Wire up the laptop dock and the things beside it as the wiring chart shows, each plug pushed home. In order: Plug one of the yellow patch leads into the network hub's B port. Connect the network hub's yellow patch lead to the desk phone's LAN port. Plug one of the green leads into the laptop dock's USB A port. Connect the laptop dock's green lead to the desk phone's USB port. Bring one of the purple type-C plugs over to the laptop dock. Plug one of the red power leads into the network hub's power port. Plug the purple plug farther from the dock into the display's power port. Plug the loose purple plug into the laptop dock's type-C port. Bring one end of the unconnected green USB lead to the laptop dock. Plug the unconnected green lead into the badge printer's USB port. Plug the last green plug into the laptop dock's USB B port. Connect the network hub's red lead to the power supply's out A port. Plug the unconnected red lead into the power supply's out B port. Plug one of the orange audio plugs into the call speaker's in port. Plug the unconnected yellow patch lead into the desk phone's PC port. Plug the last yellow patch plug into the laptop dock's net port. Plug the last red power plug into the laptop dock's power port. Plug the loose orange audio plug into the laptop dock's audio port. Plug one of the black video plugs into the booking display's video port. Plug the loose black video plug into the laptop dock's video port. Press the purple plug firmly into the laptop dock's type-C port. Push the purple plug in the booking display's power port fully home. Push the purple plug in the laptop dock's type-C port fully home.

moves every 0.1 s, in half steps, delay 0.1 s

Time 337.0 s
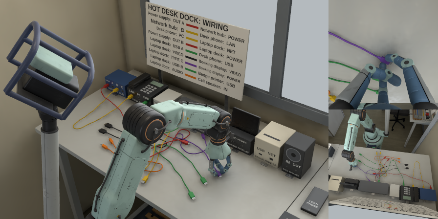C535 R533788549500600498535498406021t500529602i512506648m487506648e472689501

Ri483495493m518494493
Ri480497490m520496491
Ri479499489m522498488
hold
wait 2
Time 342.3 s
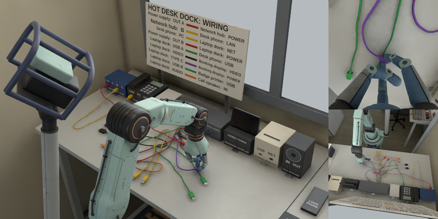C535 R514785553501600500597499525019t500529602i512504648m489503648e462683496

R503508501
R500506500
R500506500
hold
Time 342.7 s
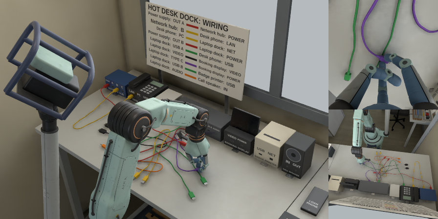C535 R514787554501600500597499525018t500528602i512504648m489503648e463683496

R500504500
R500504500
R500504500
hold
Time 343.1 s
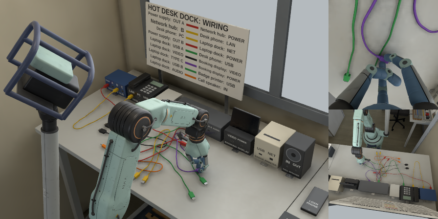C535 R514788554501600500597499525019t500528602i512504648m489503648e463683497

hold
hold
hold
R500494500
R500490500
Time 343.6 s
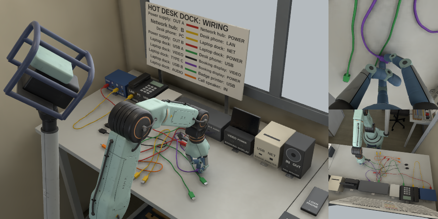C535 R514788554501600500597499525019t500528602i512504648m489503648e463683497

R500488500500508500500
R497490499501516502500
R497494499501522502500
R497496499501526502500
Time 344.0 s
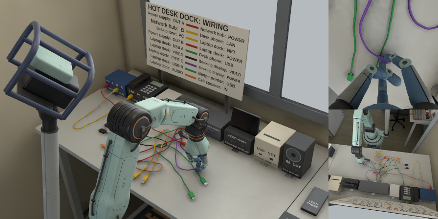C535 R514786554501600501599499517018t500528602i512504648m489503648e462683496

R497498499502530503500
R496498498500532504500
R498498497499528503500
R499498498501522502500
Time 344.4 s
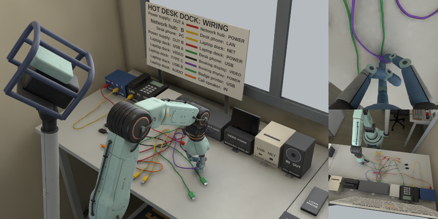C535 R513785553499600501600501494019t500529602i512504648m489503648e462683495

R497500499501520502500
R497500499501520502500
R497500499501520502500
R499498498501520502500
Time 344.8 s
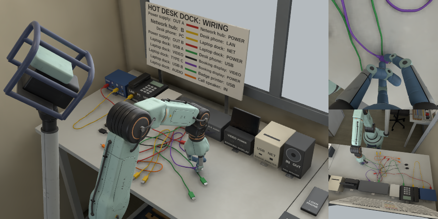C535 R513785553498600502598503478018t500528602i512504648m489503648e462683495

R500500500501520502500
R498500501501520502500
R497500499501518502500
R499500498501518502500
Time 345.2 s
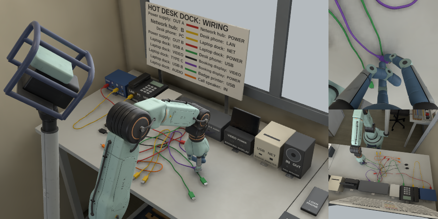C535 R512785553497600503593504463019t500529602i512504648m489503648e462682495

R499500498499520503500
R497502499500522504500
R497502499502526503500
R496502498501530502500
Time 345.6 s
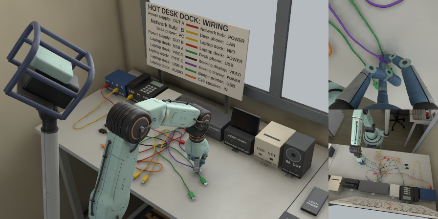C535 R512785553495600504586506449019t500529602i512504648m489503648e462682495

R496502498501530502500
R497502499502528503500
R499504498502524503500
R499504498501520502500
